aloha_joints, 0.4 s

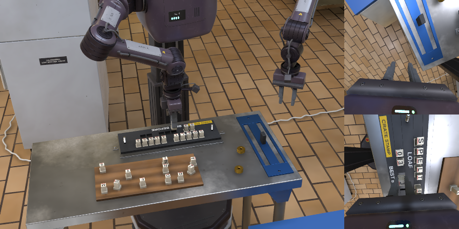R joints 86 32 -123 125 -62 -22 -82, 285 -117 59, 0 0 -100, 99 -17 0, 15. L joints 102 63 -123 113 -67 -4 -85, 405 296 119, 0 0 -100, -68 -73 0, 34. Torso joints 878. Base. Camera 1735 -615 1118, -79 27 -55, 35 94 -4
[1.775, 1.103, -2.153, 1.977, -1.164, -0.069, -1.488, 0.31, 1.502, 0.562, -2.138, 2.177, -1.089, -0.381, -1.432, 0.14, 0.878, 0.000, 0.000, 0.000]

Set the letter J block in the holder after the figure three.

[1.775, 1.103, -2.154, 1.977, -1.163, -0.070, -1.488, 0.31, 1.482, 0.559, -2.150, 2.156, -1.069, -0.396, -1.453, 0.00, 0.878, 0.000, 0.000, 0.000]
